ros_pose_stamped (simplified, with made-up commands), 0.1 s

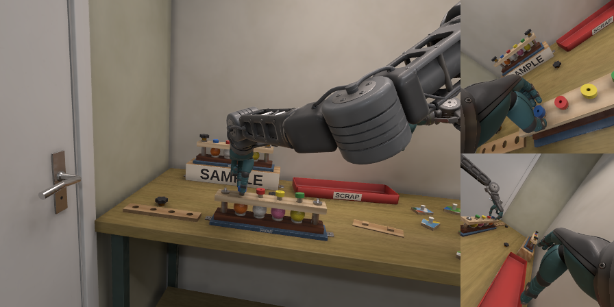R 355 -261 1097, 38 32 -87, 67 55 50, 96, tips 15 -12 123, 21 106 124, 4 106 125, -13 107 122. L 524 327 973, 2 1 -100, -73 69 0, 35, tips 15 -22 124, 24 -71 126, 6 -71 125, -10 -40 65. Base. Camera -74 962 1263, 70 -68 -22, -68 -73 6
right_pose: {position: {x: 0.3549, y: -0.2613, z: 1.0973}, orientation: {x: 0.414, y: 0.874, z: 0.234, w: 0.105}}
right_gripper: {position: 0.0960}
right_thumb: {thumb_x: 0.0149, thumb_y: -0.0121, thumb_z: 0.1231}
right_index: {index_x: 0.0211, index_y: 0.1057, index_z: 0.1242}
right_middle: {middle_x: 0.0039, middle_y: 0.1063, middle_z: 0.1253}
right_ring: {ring_x: -0.0125, ring_y: 0.1067, ring_z: 0.1216}
left_pose: {position: {x: 0.5243, y: 0.3266, z: 0.9727}, orientation: {x: -0.395, y: 0.919, z: 0.002, w: 0.010}}
left_gripper: {position: 0.0348}
left_thumb: {thumb_x: 0.0152, thumb_y: -0.0216, thumb_z: 0.1240}
left_index: {index_x: 0.0238, index_y: -0.0714, index_z: 0.1255}
left_middle: {middle_x: 0.0060, middle_y: -0.0714, middle_z: 0.1254}
left_ring: {ring_x: -0.0099, ring_y: -0.0402, ring_z: 0.0655}
base: {forward: 0.0000, left: 0.0000, turn_left: 0.000}

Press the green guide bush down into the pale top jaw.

right_thumb: {thumb_x: 0.0149, thumb_y: -0.0120, thumb_z: 0.1231}
left_pose: {position: {x: 0.5210, y: 0.3243, z: 0.9942}, orientation: {x: -0.395, y: 0.919, z: 0.002, w: 0.010}}
left_gripper: {position: 0.0346}
left_thumb: {thumb_x: 0.0149, thumb_y: -0.0215, thumb_z: 0.1240}
left_index: {index_x: 0.0237, index_y: -0.0715, index_z: 0.1255}
left_middle: {middle_x: 0.0061, middle_y: -0.0721, middle_z: 0.1255}
left_ring: {ring_x: -0.0099, ring_y: -0.0403, ring_z: 0.0656}
base: {forward: 0.0002, left: 0.0001, turn_left: 0.000}
